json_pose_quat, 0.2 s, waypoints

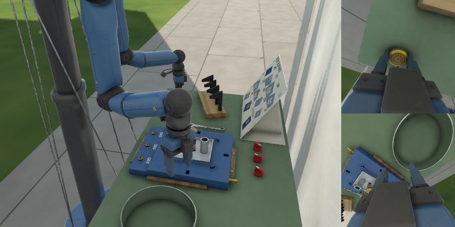R 279 -440 180, 0 0 -100, -83 -56 0, 61. L 381 350 18, 0 0 -100, 1 -100 0, 51. Base. Camera 193 -1091 768, 8 85 -52, 99 -11 -1
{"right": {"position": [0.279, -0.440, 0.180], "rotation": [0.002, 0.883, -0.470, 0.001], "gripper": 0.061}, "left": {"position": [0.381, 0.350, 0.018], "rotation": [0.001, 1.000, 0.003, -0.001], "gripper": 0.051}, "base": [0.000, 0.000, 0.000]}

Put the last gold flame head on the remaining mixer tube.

{"left": {"gripper": 0.038}}
